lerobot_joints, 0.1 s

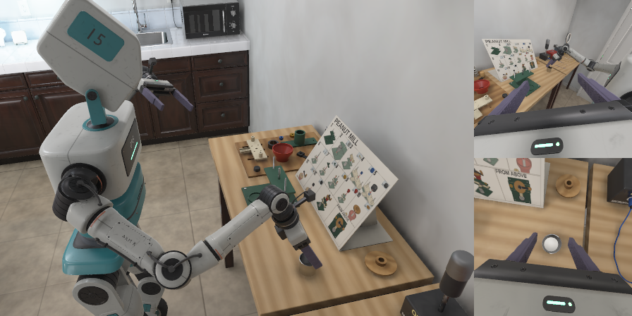R joints 62 30 -47 77 -132 83 21, 671 -227 78, 46 8 -89, 16 -99 0, 82. L joints -42 40 91 140 -38 77 -10, 252 277 330, 60 -76 -24, -67 -64 37, 128. Torso joints 391. Base. Camera 448 -970 924, 2 83 -56, 100 -4 -3
{"right_j1.pos": 62.2, "right_j2.pos": 30.1, "right_j3.pos": -47.0, "right_j4.pos": 76.7, "right_j5.pos": -131.6, "right_j6.pos": 83.3, "right_j7.pos": 21.3, "right_grip.pos": 64, "left_j1.pos": -42.4, "left_j2.pos": 39.9, "left_j3.pos": 91.0, "left_j4.pos": 140.4, "left_j5.pos": -37.9, "left_j6.pos": 77.2, "left_j7.pos": -9.6, "left_grip.pos": 100, "t1.pos": 391.3, "forward.pos": 0.0, "left.pos": 0.0, "turn_left.pos": 0.0}

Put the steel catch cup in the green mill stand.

{"right_j1.pos": 61.8, "right_j2.pos": 30.2, "right_j3.pos": -47.2, "right_j4.pos": 76.6, "right_j5.pos": -131.9, "right_j6.pos": 82.8, "right_j7.pos": 21.4, "right_grip.pos": 64, "left_j1.pos": -42.5, "left_j2.pos": 40.0, "left_j3.pos": 91.0, "left_j4.pos": 140.4, "left_j5.pos": -37.9, "left_j6.pos": 77.2, "left_j7.pos": -9.6, "left_grip.pos": 100, "t1.pos": 391.2, "forward.pos": 0.0, "left.pos": 0.0, "turn_left.pos": 0.0}
